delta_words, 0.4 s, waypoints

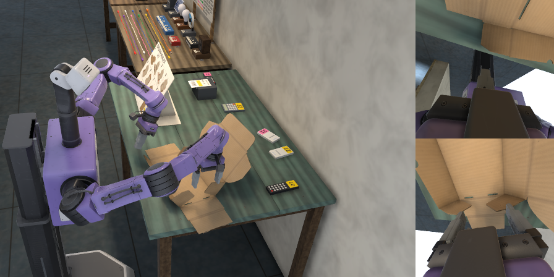R 71 1124 1255, -12 99 -7, 87 14 47, 93. L -218 1112 1446, -34 90 -28, 50 -8 -86, 0. Base. Camera 1229, 4 59 81, 100 -7 0

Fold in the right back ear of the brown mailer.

R left 25 down 6 near 14 tipnear 2 tipleft 5 L right 0 B500500500
